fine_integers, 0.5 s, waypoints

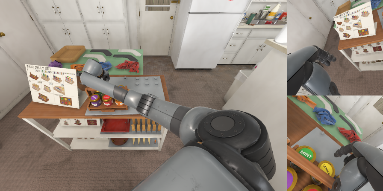R 752 -153 198, -1 0 -100, 84 -54 -1, 71, tips 17 -13 122, 29 105 123, 6 44 76, -13 40 66. L 416 421 445, 0 0 -100, -100 0 0, 96, tips 17 13 122, 29 -106 123, 6 -107 125, -18 -107 121. Base. Head -35 46. Camera 116 -46 690, 57 -40 -72, -57 -82 0
75154,-15316,19829,-27551,-15027,205,7072,1712,-1257,12197,2898,10517,12350,560,4411,7641,-1309,4002,6626,41579,42108,44486,22210,-22214,-1,9600,1685,1265,12195,2906,-10598,12349,560,-10690,12459,-1799,-10703,12099,0,0,0,-6064,8043

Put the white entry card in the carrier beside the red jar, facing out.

73646,-17086,20011,-27343,-16496,401,7090,1723,-1302,12183,2906,10481,12344,560,4379,7477,-1313,4010,6622,41562,42129,44476,22211,-22214,1,9600,1685,1263,12196,2906,-10597,12349,560,-10690,12459,-1799,-10703,12099,12,0,5,-6048,8034
